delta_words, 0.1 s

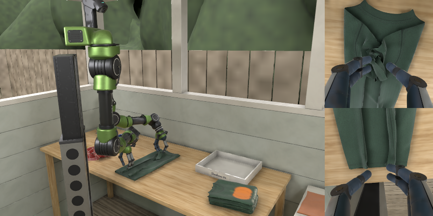R -250 778 1592, 0 100 0, 79 0 -61, 32, tips 0 -25 146, 12 24 146, -12 24 147. L -27 795 1856, 0 100 0, 80 0 -61, 31, tips 0 24 146, 12 -24 146, -12 -23 146. Base. Camera 1659, -1 25 97, 100 2 0

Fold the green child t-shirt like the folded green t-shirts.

R close 1t500500500i500501500m500500500 L left 3 down 8 away 6 close 7t500496500i500503500m500503500 B500500500
